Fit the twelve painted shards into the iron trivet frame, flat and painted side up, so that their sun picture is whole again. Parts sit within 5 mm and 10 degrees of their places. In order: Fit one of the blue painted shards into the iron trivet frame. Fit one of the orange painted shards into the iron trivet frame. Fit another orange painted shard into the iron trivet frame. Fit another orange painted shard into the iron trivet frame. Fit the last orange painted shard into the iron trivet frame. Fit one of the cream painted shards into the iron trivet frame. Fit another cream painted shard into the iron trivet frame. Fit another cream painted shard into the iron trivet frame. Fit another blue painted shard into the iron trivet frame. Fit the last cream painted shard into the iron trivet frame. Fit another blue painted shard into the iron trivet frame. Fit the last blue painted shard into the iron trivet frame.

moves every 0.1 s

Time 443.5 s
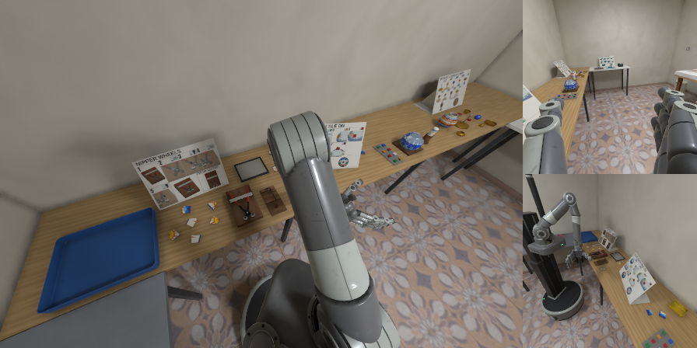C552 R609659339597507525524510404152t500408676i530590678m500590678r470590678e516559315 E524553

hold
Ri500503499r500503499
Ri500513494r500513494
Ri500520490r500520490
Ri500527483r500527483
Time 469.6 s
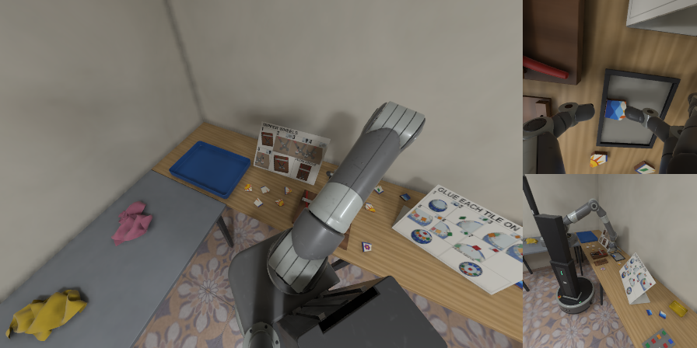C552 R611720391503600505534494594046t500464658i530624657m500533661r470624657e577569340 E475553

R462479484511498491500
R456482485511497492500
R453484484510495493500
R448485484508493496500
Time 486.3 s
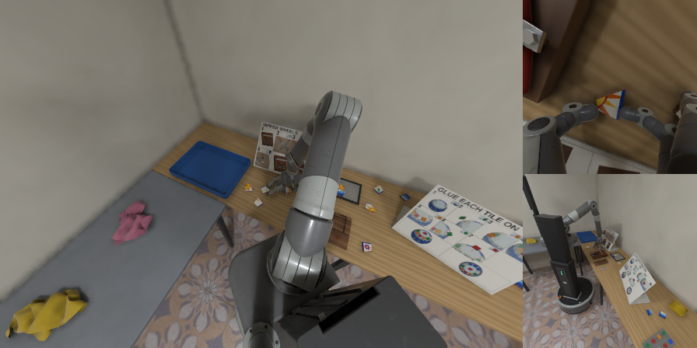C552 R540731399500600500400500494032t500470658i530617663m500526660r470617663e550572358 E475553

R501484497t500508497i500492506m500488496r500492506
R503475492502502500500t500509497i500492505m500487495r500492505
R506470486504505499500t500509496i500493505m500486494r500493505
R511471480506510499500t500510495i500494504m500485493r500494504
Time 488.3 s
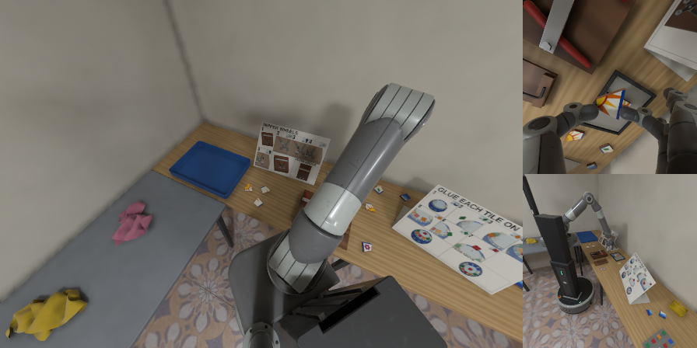C552 R609709389514598517495483598032t500470659i530598675m500525660r470595676e568556335 E475553

R541505523496519507500e519527513
R538507524496517507500e517531516
R536508523495515507500e516535518
R533510524495514506500e515539519
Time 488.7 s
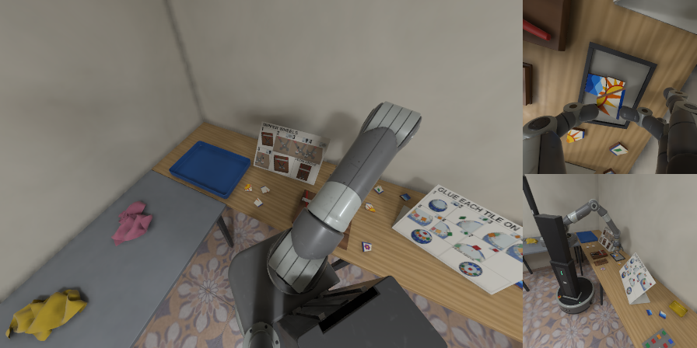C552 R623712398507599508519491598032t500470659i530598675m500525660r470595676e576570342 E475553

R531512524496512505500
R525515521496509504500
R521516517497506503500
R513516512
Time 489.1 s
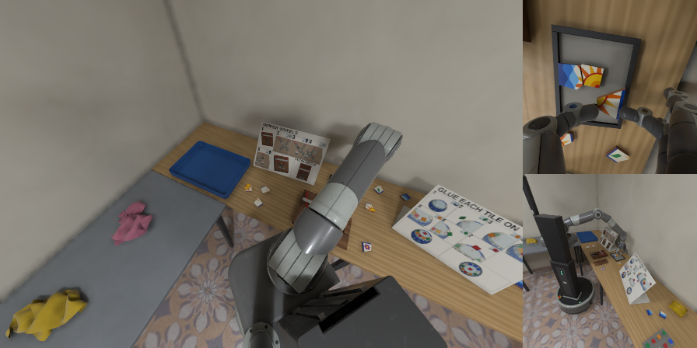C552 R635719408500600500534500594032t500470659i530598675m500525660r470595676e582590349 E475553

R507514506
R502508502
R500502501500500499500
R500499500
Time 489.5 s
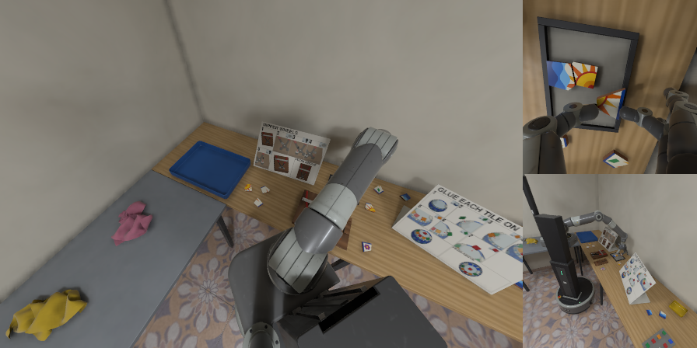C552 R636723409500600500534500594032t500470659i530598675m500525660r470595676e583595350 E475553

hold
hold
R500500500
Ri500509495r500510495
hold
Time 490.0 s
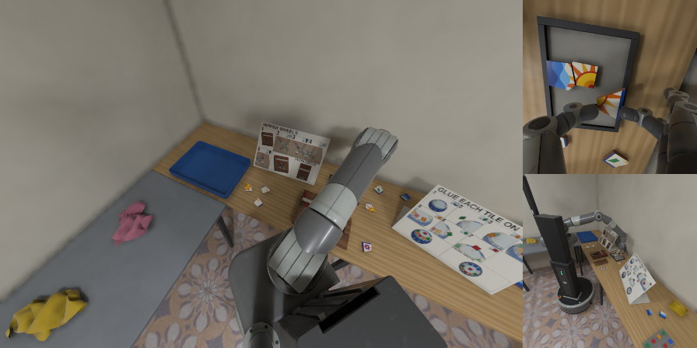C552 R637723409500600500534500594032t500470659i530600675m500525660r470597675e583595350 E475553

Ri500509495r500510495
Ri500509494r500509494
Ri500509494r500509494
Ri500509494r500509494
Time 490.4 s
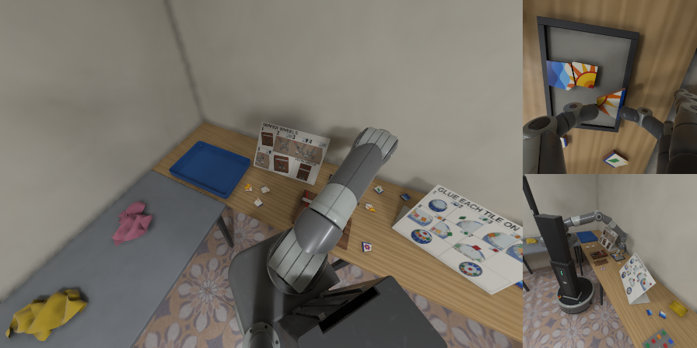C552 R637723409500600500534500594032t500470659i530612667m500525660r470610668e583595350 E475553

Ri500509493r500509494
Rr500508494
hold
hold
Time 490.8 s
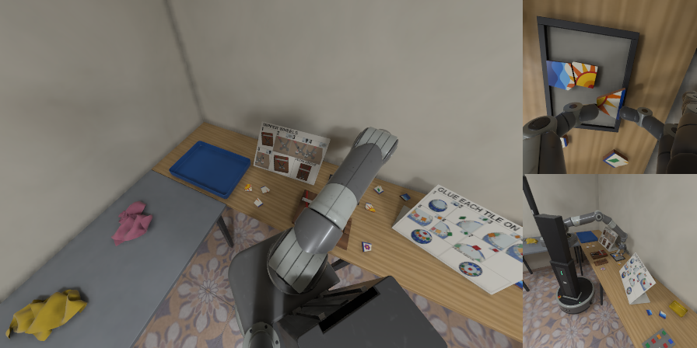C552 R637723409500600500534500594032t500470659i530620661m500525660r470619661e583595350 E475553

R500503500500499499500
R500506500499499498500
R500506500
R500505500
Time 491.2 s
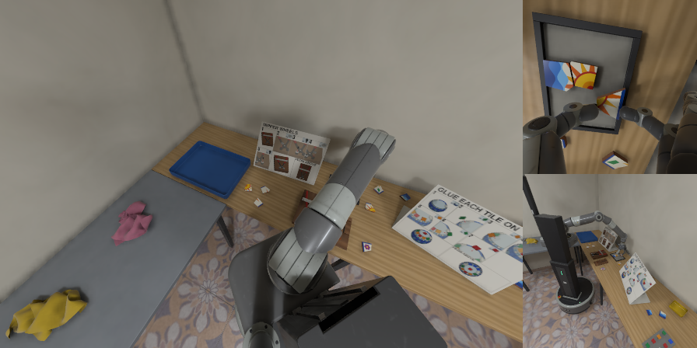C552 R637725409502600499533500594032t500470659i530621660m500525660r470621660e583596351 E475553

R500505499
R500504499
R500503500
R500502500
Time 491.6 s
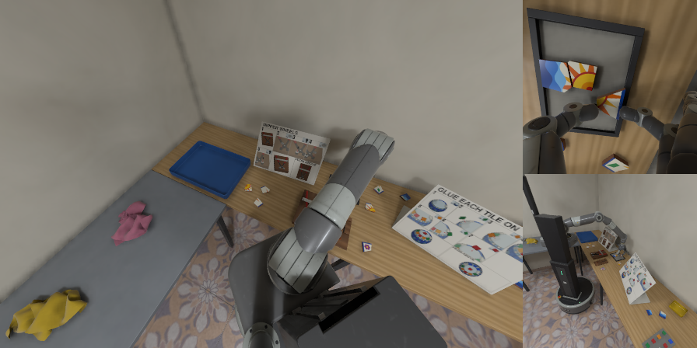C552 R637726409502600499533500594032t500470659i530621660m500525660r470621660e583597351 E475553

R500503500
R500503500
R499503500
R499502500
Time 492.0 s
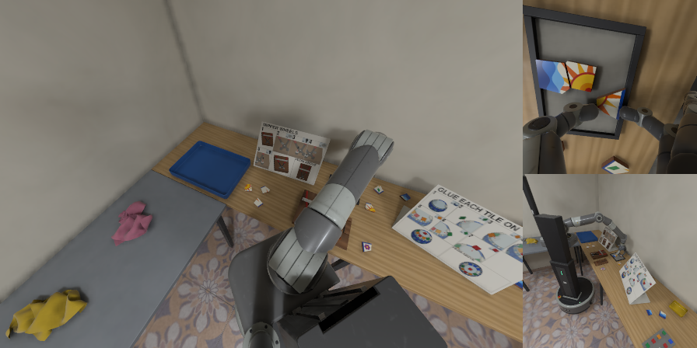C552 R637728409502600499533500594032t500470659i530621660m500525660r470621660e583598352 E475553

hold
R500500500
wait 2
Rt500508496i500504496m500487494r500502499
Rt500503499i500501499m500495498r500501500
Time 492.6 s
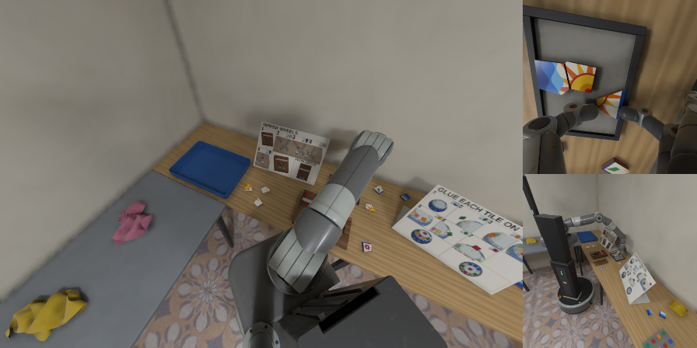C552 R637728409502600499533500594032t500470659i530621660m500525660r470621659e583599352 E475553

Rt500499500i500499501m500501500r500499500
Rt500498500i500498502m500502500r500498501
Rt500496500m500504500
Rt500496500i500501500m500506500r500502499
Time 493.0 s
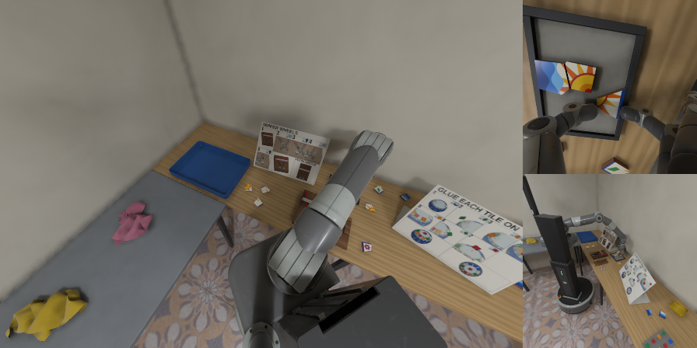C552 R637728409502600499533500594035t500469658i530621660m500527660r470620660e583599352 E475553

Ri500502498m500504500r500503498
Ri500502498r500503498
Ri500503497
Rr500501499
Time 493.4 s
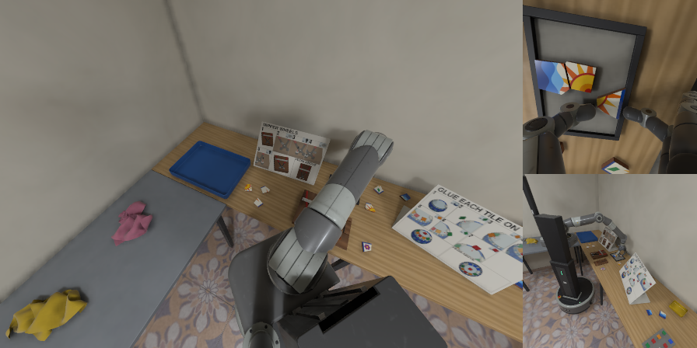C552 R637728409502600499533500594042t500466658i530621660m500531661r470624657e583599352 E475553

hold
Rt500501500i500505496
hold
Ri500502498
hold
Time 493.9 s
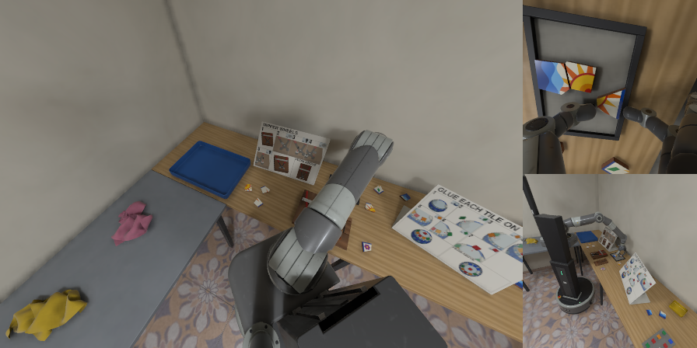C552 R637728409502600499533500594041t500467658i530625657m500531661r470624657e583599352 E475553

R500499500t500497500m500504500
R498493498t500494503m500506503
R495486496501500499500
R488481492502500498500
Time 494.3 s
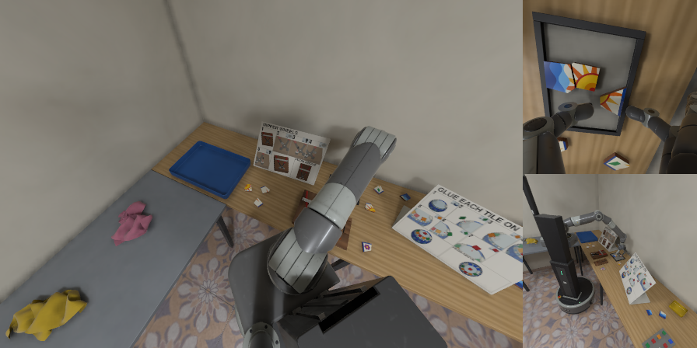C552 R635724408503600500533499594051t500462661i530624657m500536663r470624657e582594351 E475553

R480480488504499497500
R473481484506499496500
R468483481507500495500
R462486480507500495500
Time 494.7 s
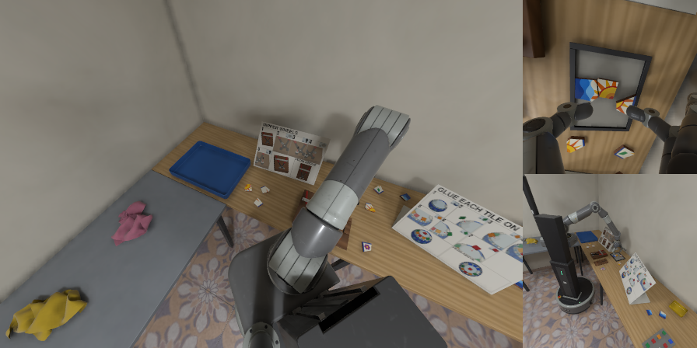C552 R623716401510599511532487594053t500461661i530624657m500537663r470624657e576575346 E475553

R457488478508499495500
R453490477508499495500
R450491477507499496500
R448493479506498498500
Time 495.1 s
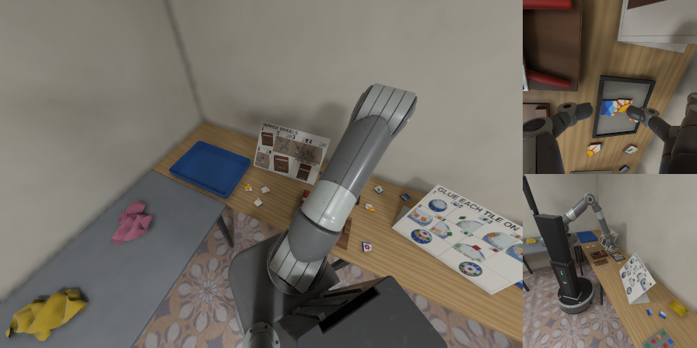C552 R602711391517596523529473592053t500461661i530624657m500537663r470624657e565558340 E475553

R447494480505498500500
R446495481503499501500
R445496483501499502500
R444497485500498503500
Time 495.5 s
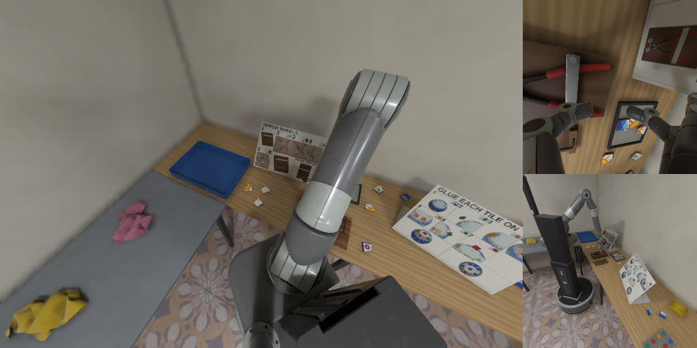C552 R577709383515595528527469591053t500461661i530624657m500537663r470624657e555550337 E475553

R444497487500498504500
R443498489500498504500
R443499491500498504500
R443499493500498505500
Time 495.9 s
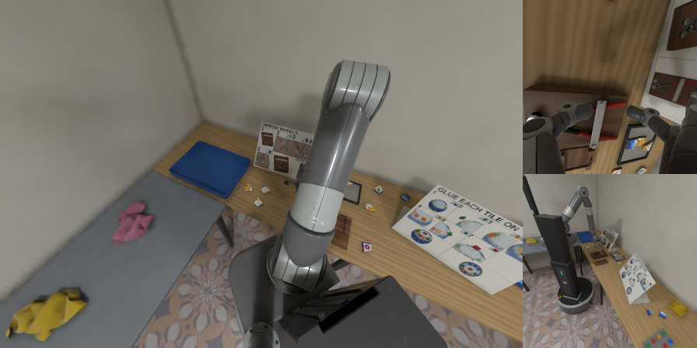C552 R552708378509595529527470591053t500461661i530624657m500537663r470624657e544546337 E475553

R442499495500497505500
R443499498500497505500
R442500502500497505500
R442501504500498505500
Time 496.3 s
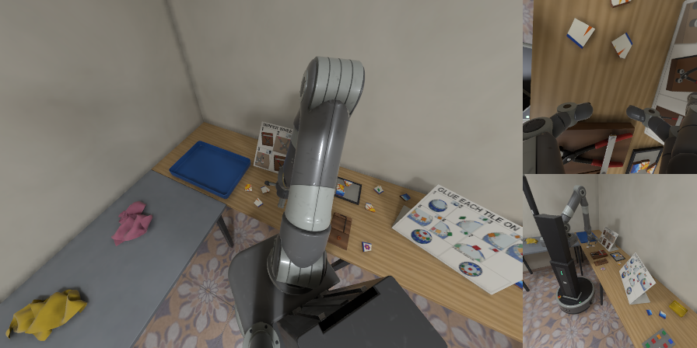C552 R525708378501596529525471592053t500461661i530624657m500537663r470624657e532545338 E475553

R443501507500498505500
R443502512500497505500
R445503516500497505500
R447504521501497505500
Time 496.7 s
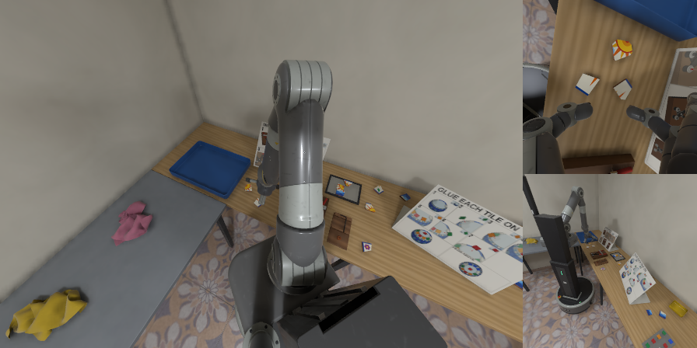C552 R503709382495595529524473593053t500461661i530624657m500537663r470624657e519547342 E475553

R449505525502497504500
R457508527502498503500
R466510527501499502500
R478511521
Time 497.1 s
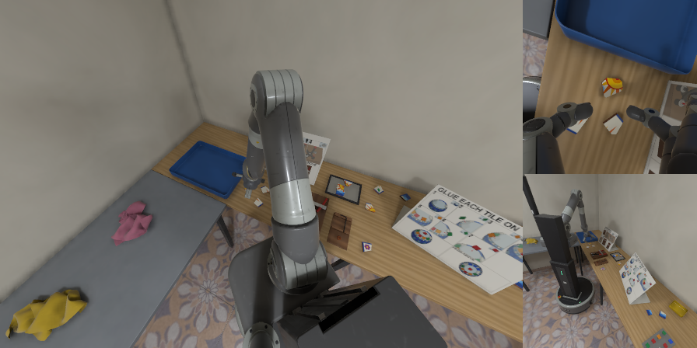C552 R482713395489595530522472593053t500461661i530624657m500537663r470624657e507553346 E475553

R488511513501499501500
R496508507
hold
hold
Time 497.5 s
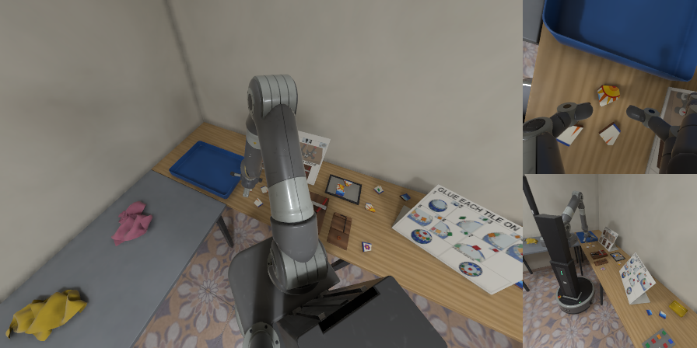C552 R480716397489594531522472593053t500461661i530624657m500537663r470624657e505557350 E475553

hold
R499502501498500500500
R499504503496500500500
R499507505494500500500
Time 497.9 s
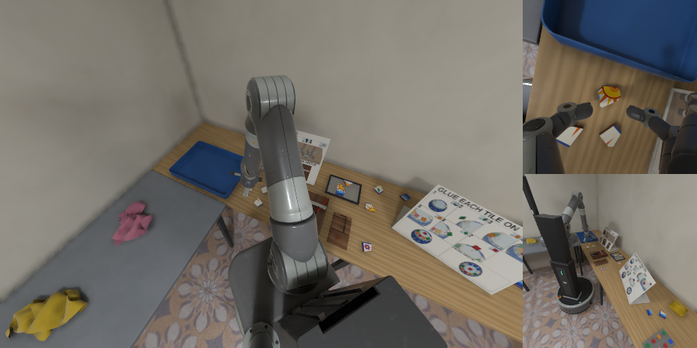C552 R480717398489596527522476595053t500461661i530624657m500537663r470624657e504558350 E475553

R498509506492500500500
R498512507489501501500
R497516508487501501500
R498517508489500500500e482521510
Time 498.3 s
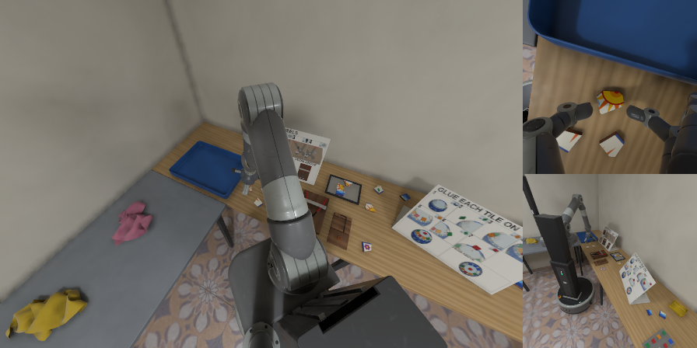C552 R479724401488599511523492597053t500461661i530624657m500537663r470624657e498564354 E475553

R499515506492500500500
R499513503494500500500
R500512502497500500500
R500509501499500500500
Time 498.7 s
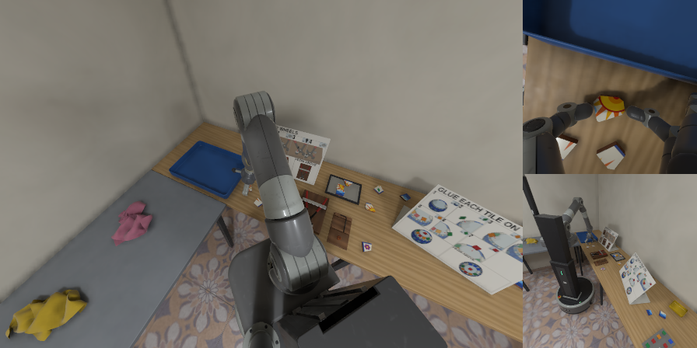C552 R479729402488599503523500597053t500461661i530624657m500537663r470624657e494571357 E475553

R500506500
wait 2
R500500500
hold
Rt500504497m500496497
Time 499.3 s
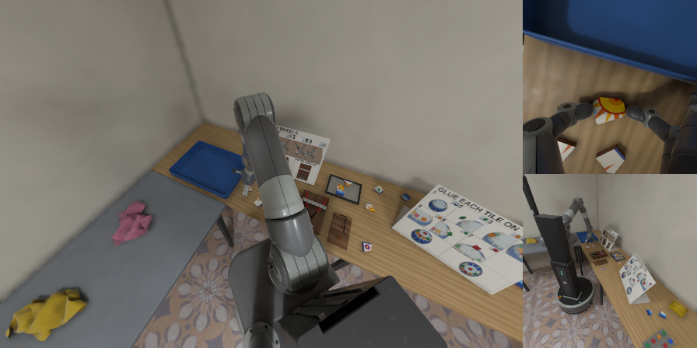C552 R479731402488599503523500597052t500461661i530624657m500537663r470624657e494573358 E475553

Rt500506497m500495497
Rt500505497
Rt500499500m500496499
Rt500499501i500499501m500498499r500499501
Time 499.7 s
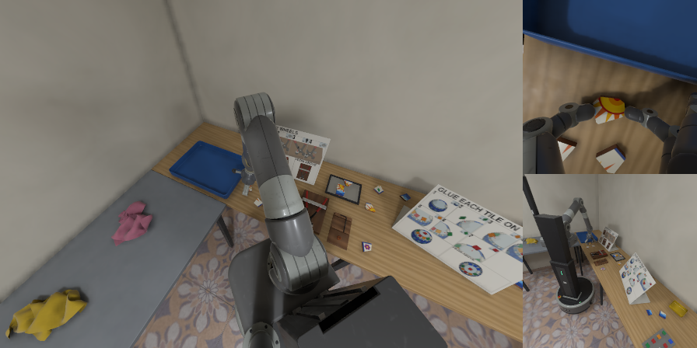C552 R479730402488599503523500597045t500464659i530624657m500532661r470624657e494573358 E475553

Rt500500502i500496504m500497499r500496504
R500499500t500503499i500494505m500496498r500493506
R501492499t500504497r500494505
R503485496r500497502
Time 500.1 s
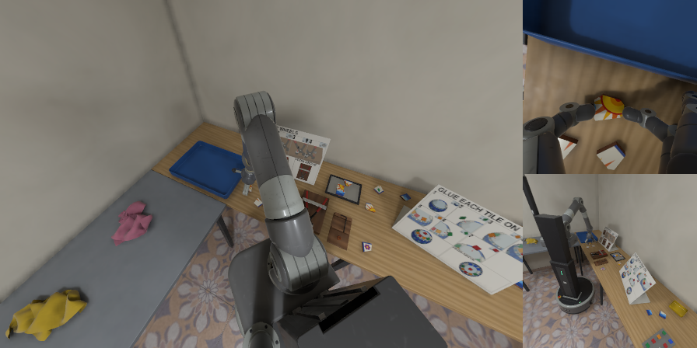C552 R479728402488599503523500597040t500466658i530618662m500529659r470618663e494571357 E475553

R507478490502500500500t500505498i500496503m500494499r500496503
R513474483504500500500t500505499i500494504m500494499r500495504
R521475477506501499500t500503501i500507494m500499501r500508494
R528479474508501499500t500504501m500497502
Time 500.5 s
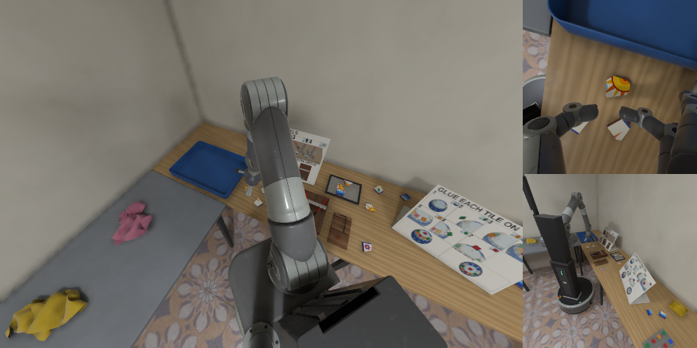C552 R486717394489599511524492597031t500470657i530619662m500525659r470620661e500559351 E475553

R522488480506500499500m500497502
R511496492t500504500m500496500
Rt500504500m500495500
Rt500504500m500495500
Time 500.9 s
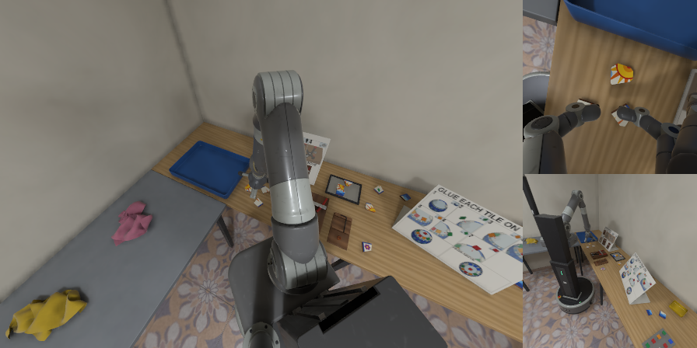C552 R491715390489598515524488596023t500474658i530624657m500520660r470623659e508554348 E475553

Rt500504500m500495500
Rt500504500m500495500
Rt500504500m500495500
Rt500504500m500495500
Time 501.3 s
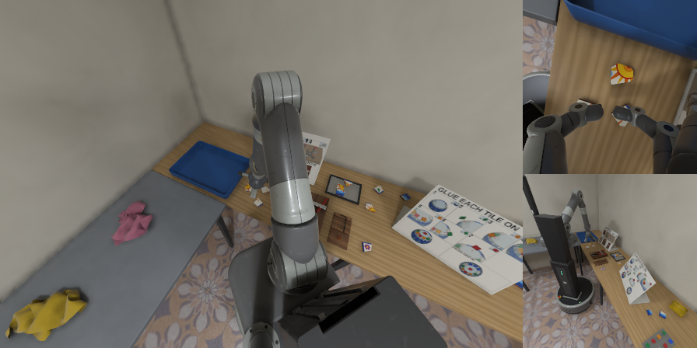C552 R491715390490598514524488596012t500478658i530624657m500514660r470623659e507554348 E475553

Rt500505500m500495500
Rt500505499m500495500
Rt500505499m500495500
Rt500502499m500499500
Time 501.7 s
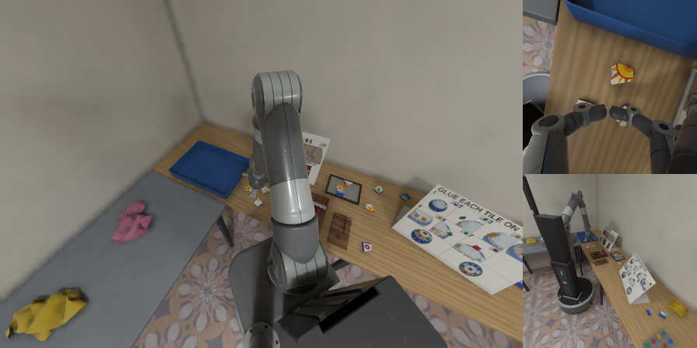C552 R491715390490598514524488596002t500484658i530624657m500508660r470623659e507554348 E475553

R499496500501500500500t500492500m500514500
R498491501502500500500t500483501m500523500
R493489504504502500500t500480502m500524502
R487491508507504501500
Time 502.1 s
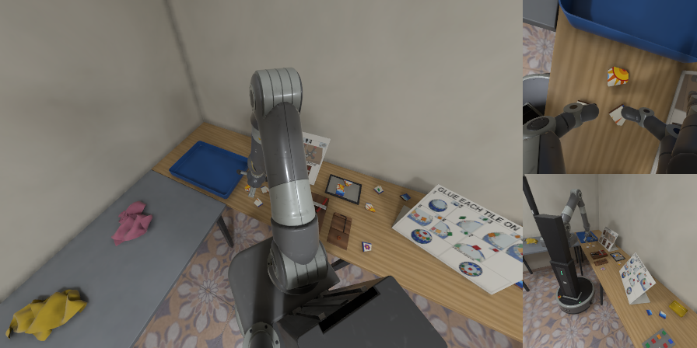C552 R488712392489598520526484595040t500468659i530624657m500531661r470623659e506552346 E475553

R482497510509505502500
R481504512509506502500
R484510510506504501500
R490512506503502501500
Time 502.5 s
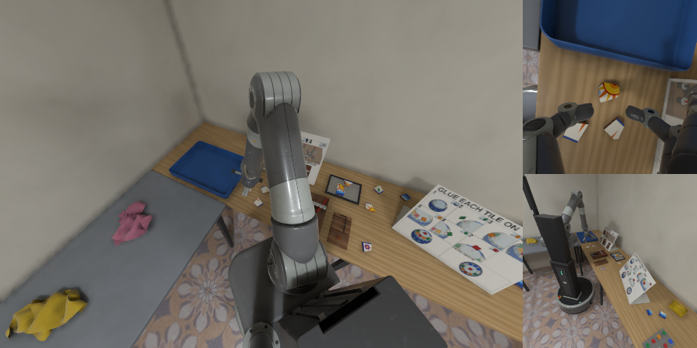C552 R481713396489595530532475591049t500463659i530624657m500535662r470623659e506554348 E475553

R497509502
hold
R501501500
hold
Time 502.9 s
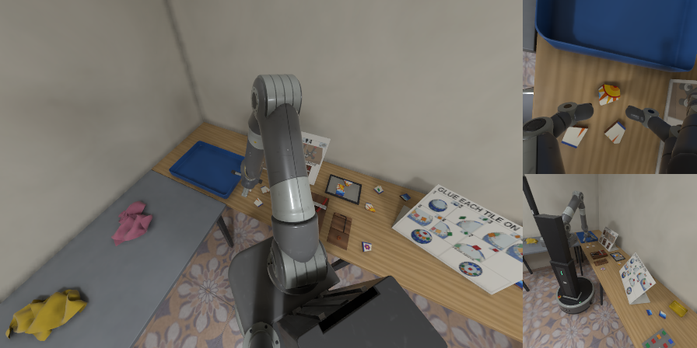C552 R481716397489594531533474591050t500462660i530624657m500535662r470623659e507557350 E475553

hold
R500501501499500499500
R499503502497500499500
R498506503494500498500
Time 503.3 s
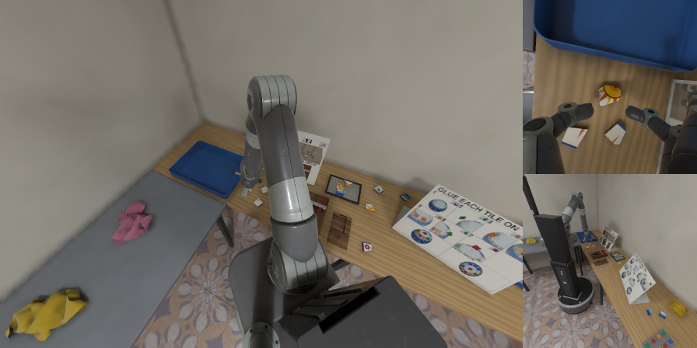C552 R481717397490596528533477592050t500462660i530624657m500535662r470623659e505557350 E475553

R498507505493500497500
R496509507491500497500
R496514508487499496500
R497516509487499495500
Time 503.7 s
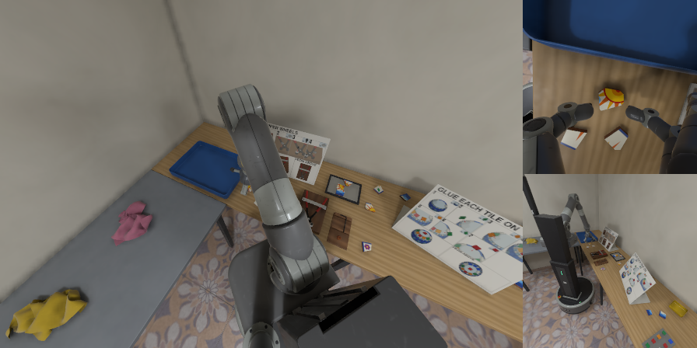C552 R479722400495599511531491595050t500462660i530624657m500535662r470623659e487563349 E475553

R498515507490500495500
R499513504493500496500
R500513503495500498500
R500512502497500499500
